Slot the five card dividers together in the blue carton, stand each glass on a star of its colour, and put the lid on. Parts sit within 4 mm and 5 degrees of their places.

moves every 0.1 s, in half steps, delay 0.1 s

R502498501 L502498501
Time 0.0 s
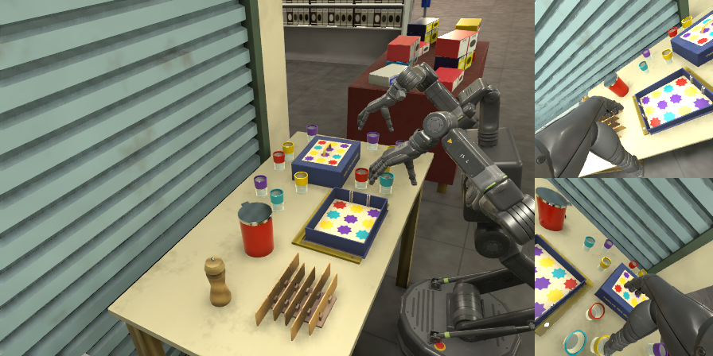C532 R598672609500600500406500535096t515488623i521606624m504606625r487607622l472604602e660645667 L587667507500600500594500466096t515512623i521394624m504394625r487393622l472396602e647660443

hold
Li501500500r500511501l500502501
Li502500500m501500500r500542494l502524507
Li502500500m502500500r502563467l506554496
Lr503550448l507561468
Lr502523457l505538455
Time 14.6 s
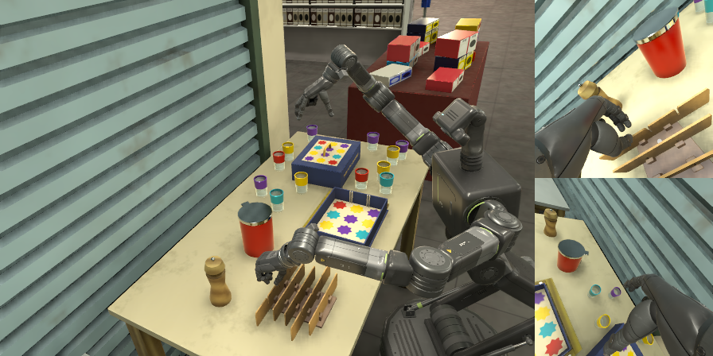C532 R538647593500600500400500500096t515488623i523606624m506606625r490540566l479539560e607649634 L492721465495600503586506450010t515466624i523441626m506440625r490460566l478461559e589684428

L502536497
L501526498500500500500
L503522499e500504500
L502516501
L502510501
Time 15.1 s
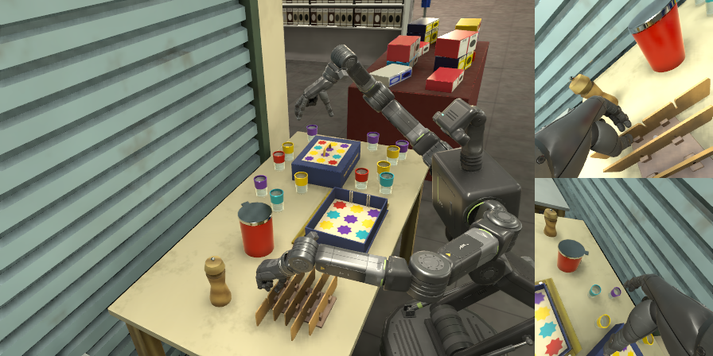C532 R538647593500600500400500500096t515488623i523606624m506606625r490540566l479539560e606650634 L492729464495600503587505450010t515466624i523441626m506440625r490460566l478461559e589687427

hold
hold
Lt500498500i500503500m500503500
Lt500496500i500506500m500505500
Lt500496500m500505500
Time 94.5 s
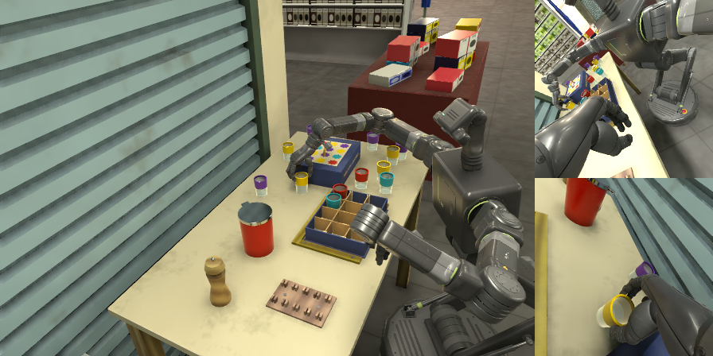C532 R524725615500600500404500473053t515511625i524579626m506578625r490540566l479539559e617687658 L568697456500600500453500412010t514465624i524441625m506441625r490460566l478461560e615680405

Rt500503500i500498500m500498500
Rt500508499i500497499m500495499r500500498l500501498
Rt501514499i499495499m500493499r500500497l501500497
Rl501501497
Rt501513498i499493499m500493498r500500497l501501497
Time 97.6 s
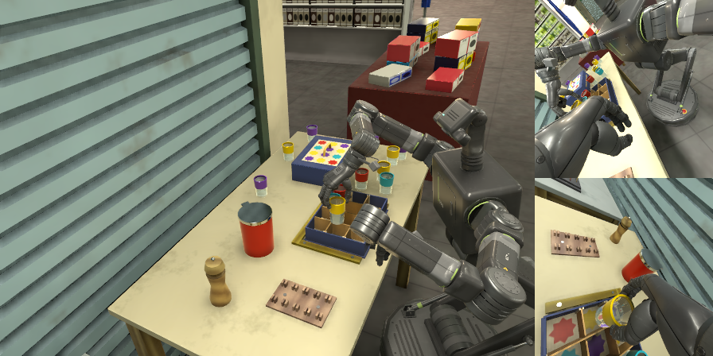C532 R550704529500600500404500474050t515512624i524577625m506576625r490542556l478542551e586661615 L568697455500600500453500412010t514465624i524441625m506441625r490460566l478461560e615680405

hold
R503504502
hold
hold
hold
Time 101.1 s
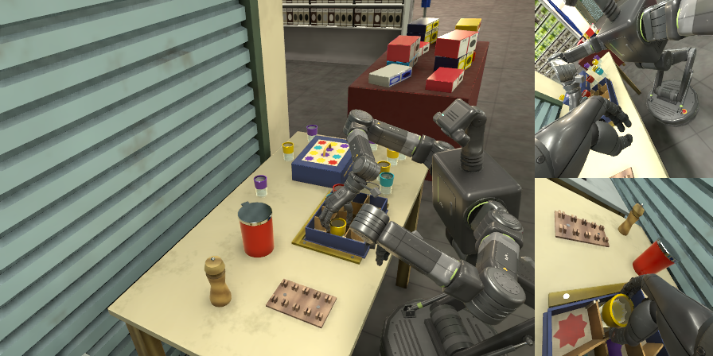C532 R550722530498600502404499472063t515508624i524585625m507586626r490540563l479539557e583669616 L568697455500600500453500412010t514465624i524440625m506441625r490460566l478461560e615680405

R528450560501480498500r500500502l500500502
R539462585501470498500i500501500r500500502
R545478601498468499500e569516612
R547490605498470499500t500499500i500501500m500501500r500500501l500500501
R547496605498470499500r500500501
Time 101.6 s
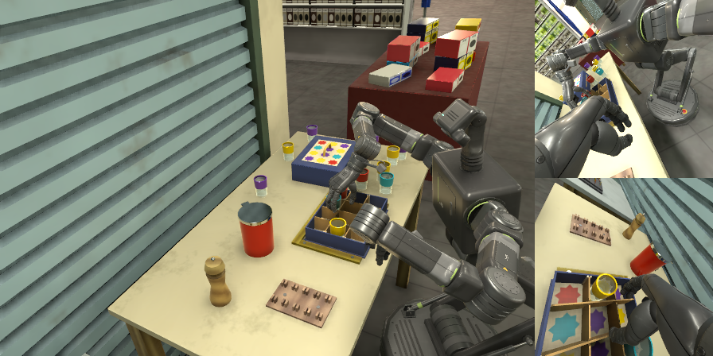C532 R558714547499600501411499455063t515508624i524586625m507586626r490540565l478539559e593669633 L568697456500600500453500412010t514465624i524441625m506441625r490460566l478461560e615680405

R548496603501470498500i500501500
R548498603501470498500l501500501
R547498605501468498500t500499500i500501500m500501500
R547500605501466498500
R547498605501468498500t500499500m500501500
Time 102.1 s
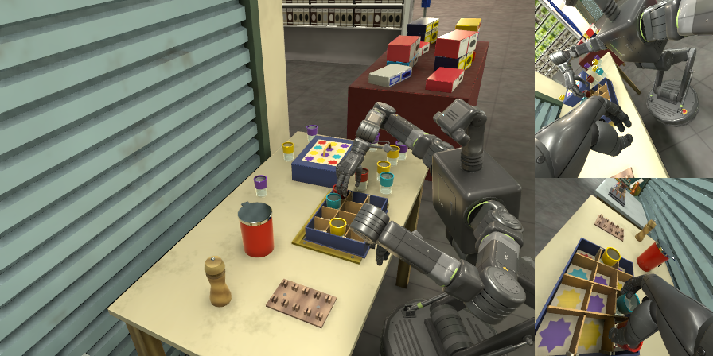C532 R569714572499600501425500433065t515507624i524587625m507587626r490540566l479539560e617680657 L568697456500600500453500412010t514465624i524441625m506441625r490460566l478461560e615680405

R547498605501468498500
R547498605500468500500t500499500i500501500m500501500
R547498605500472500500
R547500602501474498500t500499500
R546504600501474498500
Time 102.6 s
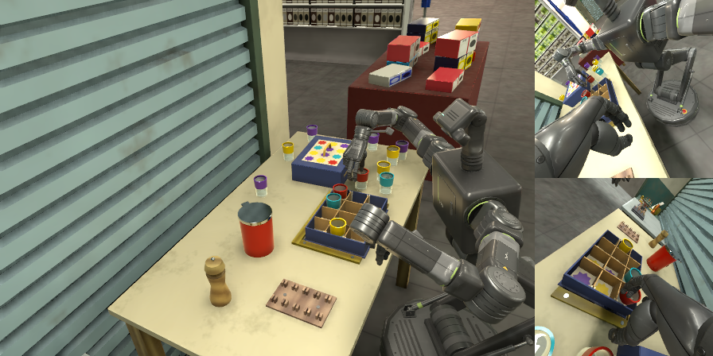C532 R581714598499600500444499417067t515506624i524588625m507588626r490540566l479539560e644691667 L568697456500600500453500412010t514465624i524441625m506441625r490460566l478461560e615680405

R541508589501472498500t500499500i500501500m500501500
R530514568501474498500
R518514542501478498500
R509508520
hold
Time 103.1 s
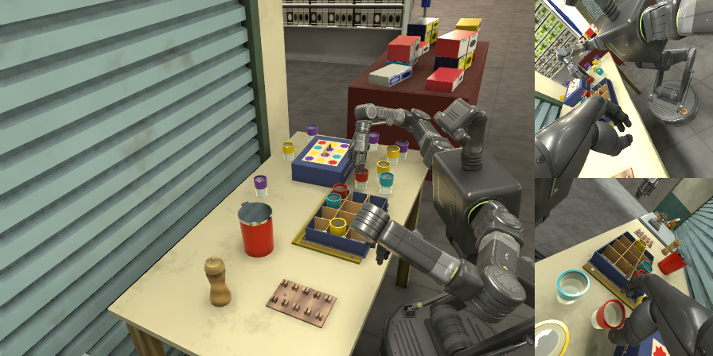C532 R588717614500600500462500407069t515505624i524589625m507589626r490540566l479539560e659696668 L568697456500600500453500412010t514465624i524441625m506441625r490460566l478461560e615680405

hold
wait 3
R499500497
hold
hold
R501498498
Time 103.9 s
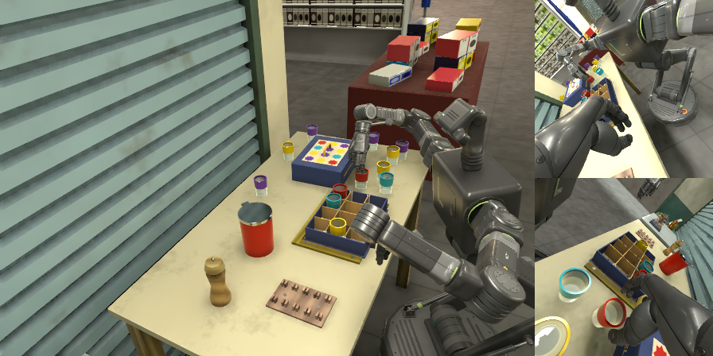C532 R588717615500600500463500407069t515505624i524589625m507589626r490540566l479539560e659696668 L568697456500600500453500412010t514465624i524441625m506441625r490460566l478461560e615680405

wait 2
R501514498
R501532498t500502500i500497500m500497500
R503538499t500505500i500495500m500495500e512510500
R503532499m500495500
R501520498t500504500i500495500m500495500
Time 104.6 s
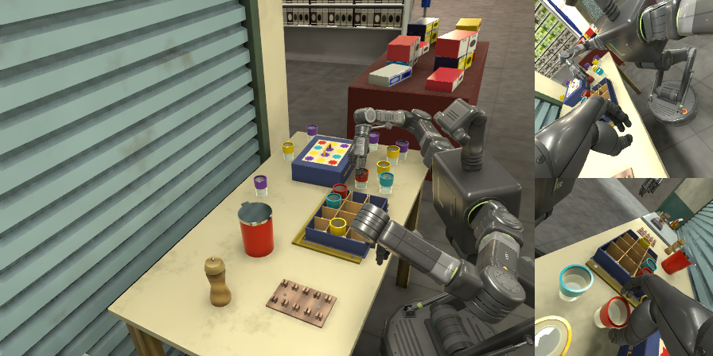C532 R589723614500600500463500407062t515508624i524585625m507585626r490540566l479539560e661697668 L568697456500600500453500412010t514465624i524440625m506441625r490460566l478461560e615680405

R500510500t500504500i500495500m500495500
Rt500504500i500495500m500495500
Rt500504500i500495500m500495500
Rt500499500i500495500m500498500
Rt500501500i500499500
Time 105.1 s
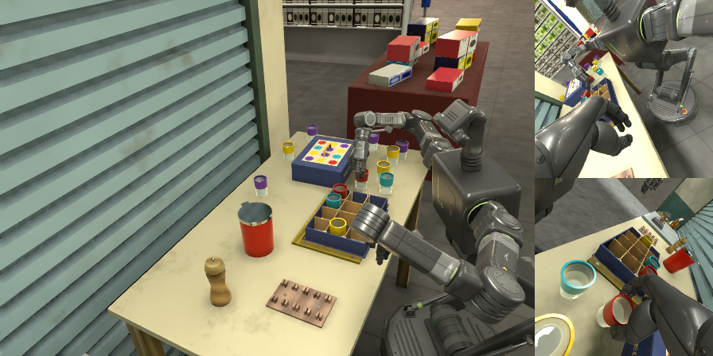C532 R588725614500600500463500407052t515512625i524578626m507579626r490540566l479539560e662697668 L568697456500600500453500412010t514465624i524441625m506441625r490460566l478461560e615680405

Rt500506500i499499500m500497499r500500499l500500499
R503484499t501512499i499497500m500496499r500500497l500500497
R503458499t501513498i499495499m500495498
R501430498r500500497l501500497
R500410500t500512499i500492499m500492499r500500497l501501498
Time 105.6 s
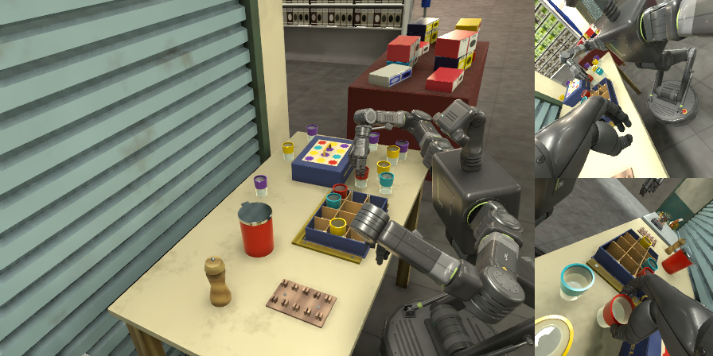C532 R589719614500600500463500407050t515514624i524578625m507579625r490540563l479539557e660697668 L568697456500600500453500412010t514465624i524441625m506441625r490460566l478461560e615680405

R500402496i500493499r500500497l501501498
R500400493r500500497l500500498
R495418471500506500500
R486448435500518500500t500514498r500500497l500500498e449470494
R479476402500528500500e444466491
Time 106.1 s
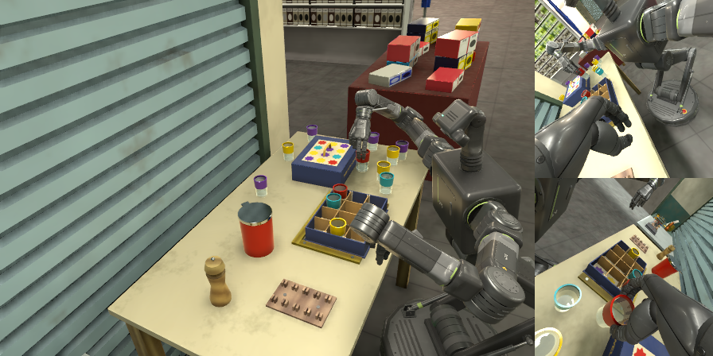C532 R587699609500600500458500409050t515513624i524577625m507578626r490540559l479540554e648692668 L568697456500600500453500412010t514465624i524441625m506441625r490460566l478461560e615680405

R475490385500532500500e439462488
R474498383499532502500r499501498l500501498e426460482
R474498383499532502500e417454474
R474498383499532502500e411446465
R476496384499534502500t501513499r500502499l500501499e407436453
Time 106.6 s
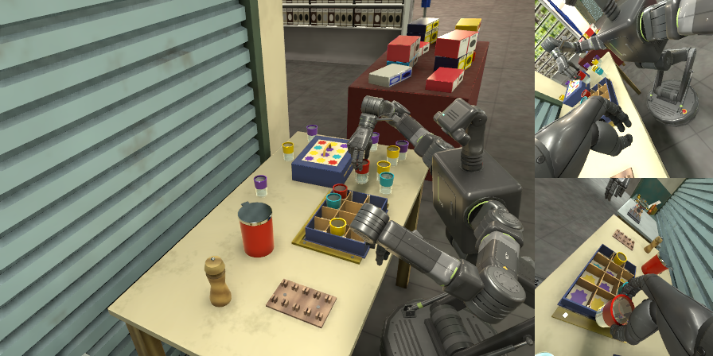C532 R580698581500600500436500423050t515513624i524577625m507578626r490541556l478541551e629681662 L568697456500600500453500412010t514465624i524441625m506441625r490460566l478461560e615680405

R474496383499534502500e403430440
R474496383497534501500e401430424
R475498385498532499500e405430410
R475496385500532500500e412430403
R477498386499532502500e424430391
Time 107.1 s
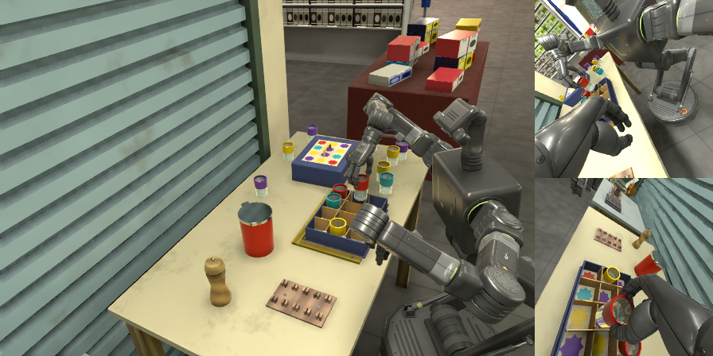C532 R573698552500600501417501444050t515513624i524577625m507578626r490543556l478542550e606663643 L568697456500600500453500412010t514465624i524440625m506441625r490460566l478461560e615680405

R477498386499534502500
R477496386499534502500
R476496388499532502500
R480508405497528501500
R484528431497520501500e474484413
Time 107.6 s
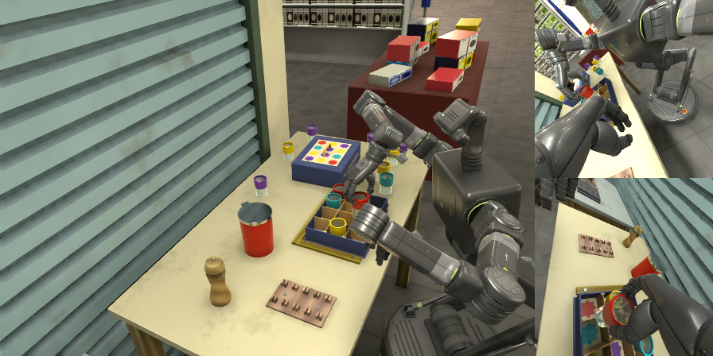C532 R568698527500600501406500466050t515513624i524577625m507578626r490543556l478542550e594652619 L568697455500600500453500412010t514465624i524441625m506441625r490460566l478461560e615680405

R493540462499512502500
R499540487
R503530499
R502514504
hold
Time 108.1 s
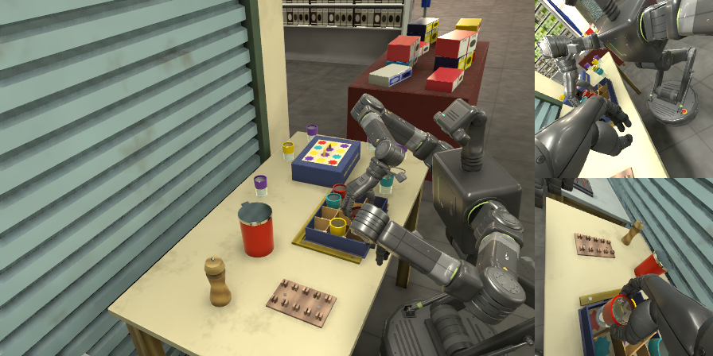C532 R566707520499600500404499473050t515513624i524577625m507578626r490543556l478542550e589651606 L568697456500600500453500412010t514465624i524441625m506441625r490460566l478461560e615680405

hold
hold
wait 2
R504496505
hold
hold
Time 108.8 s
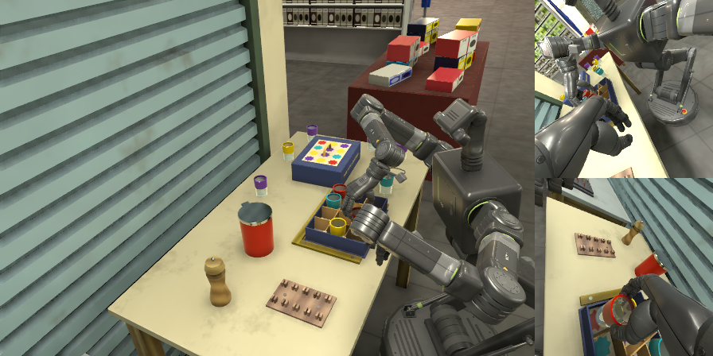C532 R566707520499600500404499473050t515513624i524577625m507578626r490543556l478542550e589651607 L568697455500600500453500412010t514465624i524441625m506441625r490460566l478461560e615680405

hold
R500518500503500499500
R497538498504502500500
R498556499
R500558500
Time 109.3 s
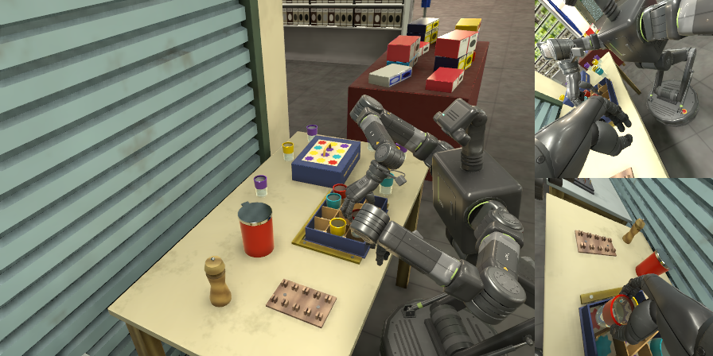C532 R565712520499600502404500473050t515513624i524577625m507578626r490543556l478542550e587654605 L568697455500600500453500412010t514465624i524440625m506441625r490460566l478461560e615680405

R502552504
R502540504e491514492
R501526503
R502516501
hold
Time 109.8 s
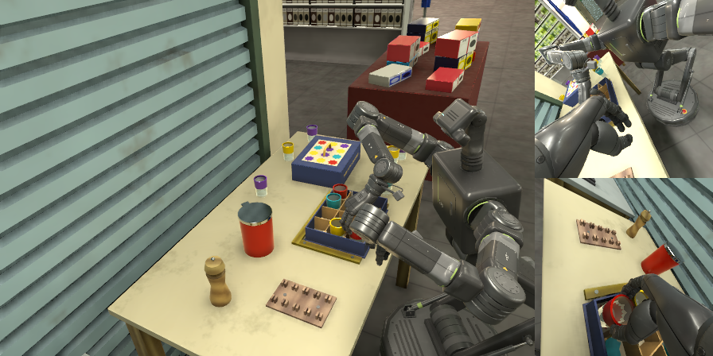C532 R565722520499600502404500474050t515513624i524577625m507578626r490543556l478542550e585657604 L568697456500600500453500412010t514465624i524441625m506441625r490460566l478461560e615680405

R503500502
hold
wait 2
R502498501t501507500i499497500m500496499
R502500501t500499500i500499500m500499500
Ri500501500m500501500
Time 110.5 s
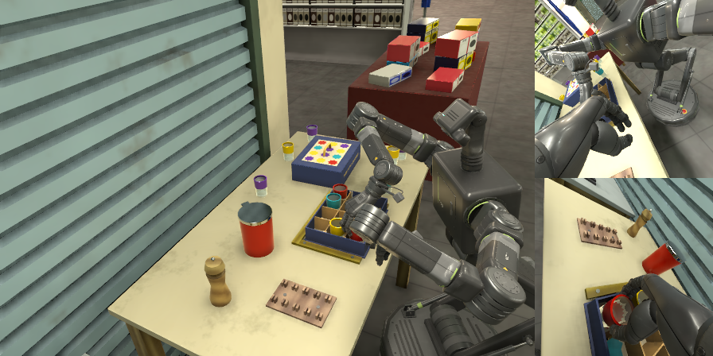C532 R565724520499600502404500473050t515513625i524577625m507578626r490543556l478542550e584658603 L568697455500600500453500412010t514465624i524440625m506441625r490460566l478461560e615680405

Rt500499500i500502500m500502500
Rt500499500i500503500m500503500
Rt500498500i500503500m500503500
Rt500496500i500506500m500506500r500500503l500499503
R501496503t500498500r500499504
R502476504m500503499r500498507l501498506
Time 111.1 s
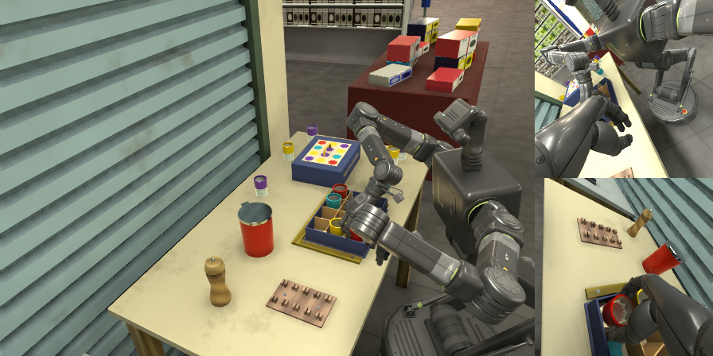C532 R565724520499600502404500473062t515508625i524584625m507585626r490542558l478541553e584658603 L568697455500600500453500412010t514465624i524441625m506441625r490460566l478461560e615680405

R499450509502498501500l500499503
R491444537502504501500r500500504l501498503
R482458571500510500500r500500502l501499503
R472478601500516500500r500500502e531502586
R468490612498518499500e537508592
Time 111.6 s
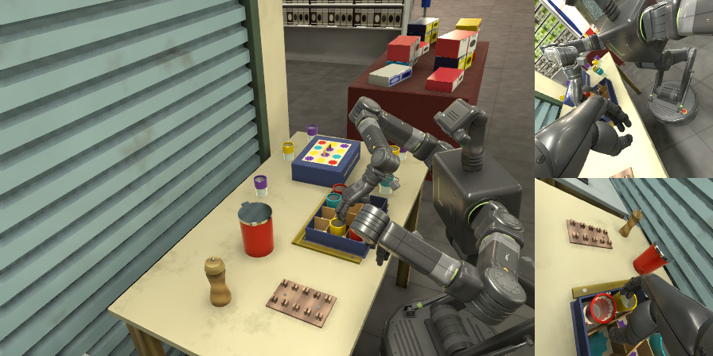C532 R563715528499600503403500477063t515508625i524585625m507586625r490541564l479539558e588655610 L568697455500600500453500412010t514465624i524441625m506441625r490460566l478461560e615680405

R466496615500520500500r500500502l500500501
R467498614500520500500t500499500i500501500m500501500
R467498614500518500500
R466498615500518500500
R466498615500518500500e550530574
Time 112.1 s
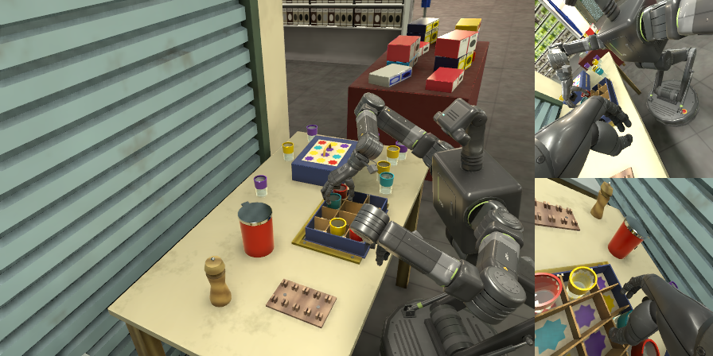C532 R553714559500600502400500494064t515507625i524586625m507586625r490541566l479539559e600662636 L568697455500600500453500412010t514465624i524441625m506441625r490460566l478461560e615680405

R467498616500520500500e553526566
R467498616500520500500e553526559
R467498614502518501500e550528552
R467498614502518501500e545530545
R467498614500518500500t500499500i500501500m500501500e544532542
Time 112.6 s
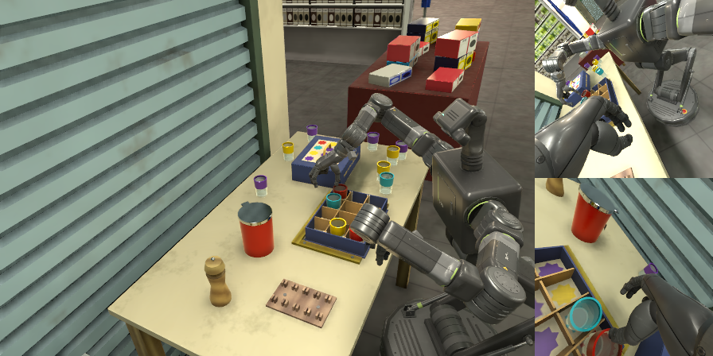C532 R546714584500600502400500509064t515507625i524586625m507586625r490541566l479539559e610667649 L568697456500600500453500412010t514465624i524440625m506441625r490460566l478461560e615680405

R467498614500520500500e540528534
R467498614500520500500e538526531
R465496613501518503500e533524526
R465498613501518503500e528520520
R467498614500518500500e522514514
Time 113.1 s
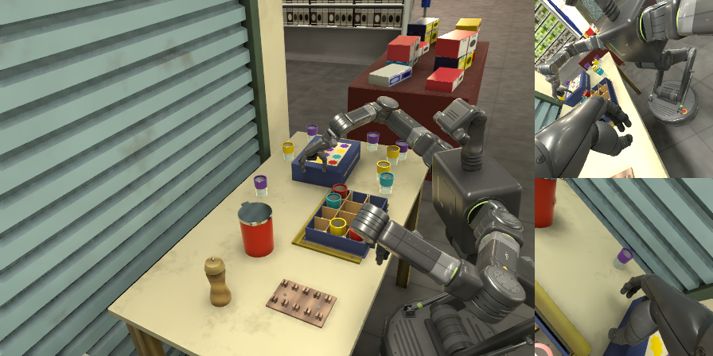C532 R536714615500600501403500526066t515507625i524587625m507587625r490541566l479539559e621675658 L568697456500600500453500412010t514465624i524441625m506441625r490460566l478461560e615680405

R467496614500520500500
R467496614500520500500
R465498613502520501500t500499500i500501500m499501500
R468498612502518501500
R467498614501518503500m500501500
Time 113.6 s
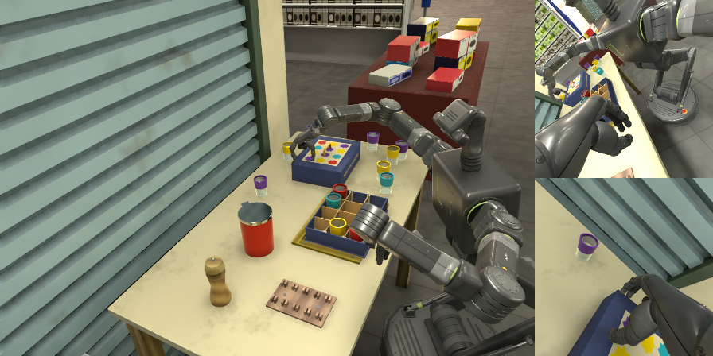C532 R527714643501600501409500541067t515506625i524587625m506588625r490541566l479539559e623678659 L568697456500600500453500412010t514465624i524441625m506441625r490460566l478461560e615680405

R467498614499518502500e487498494
R465496613499520502500t500499500e477490488
R466496611502520501500
R466498611502518501500i500501500m500501500
R467498609502518501500
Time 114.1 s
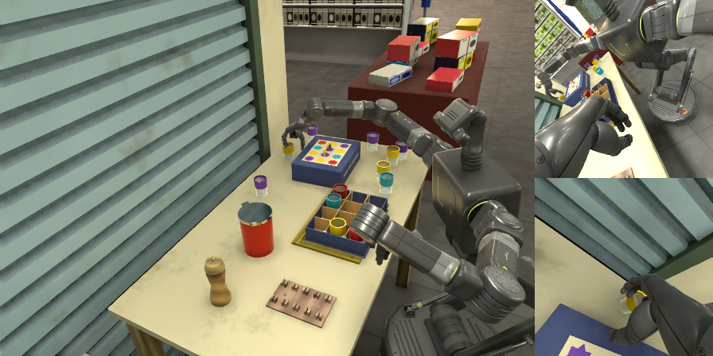C532 R519714671501600500416501555068t515505625i524588625m507588625r490541566l479539559e617678657 L568697456500600500453500412010t514465624i524441625m506441625r490460566l478461560e615680405

R469498603500518500500
R476506579502514501500
R483516550501508503500
R492514524501504503500
hold
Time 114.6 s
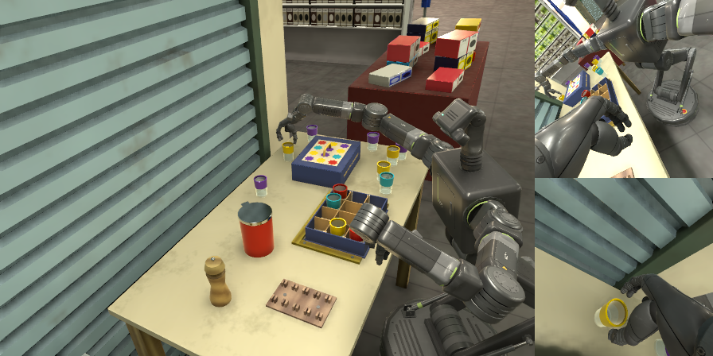C532 R514717688500600499422501563069t515505625i524588625m507589625r490541566l479539559e608679651 L568697456500600500453500412010t514465624i524441625m506441625r490460566l478461560e615680405

hold
hold
R501498498
hold
R503512499
R504526500t500501500i499498500m500498500
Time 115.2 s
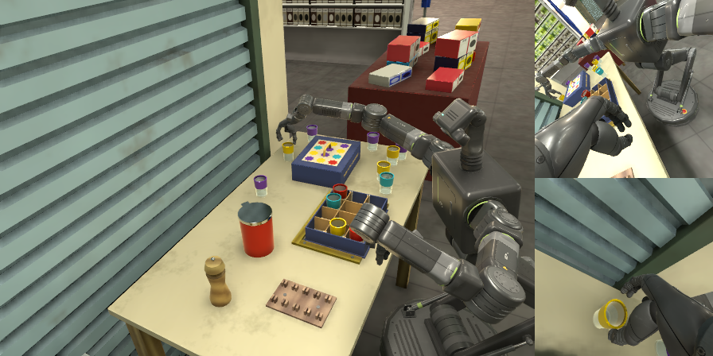C532 R513717688500600500422500563069t515505625i524588625m507589625r490541566l479539559e608680651 L568697456500600500453500412010t514465624i524441625m506441625r490460566l478461560e615680405

R505536503501502498500t500504500i499495500m500495500
R503532502i500495500
R501522498t500504500i500495500m500495500e503502499
R501510498t500503500i500495500m500495500
Rt500504500i500495500m500495500
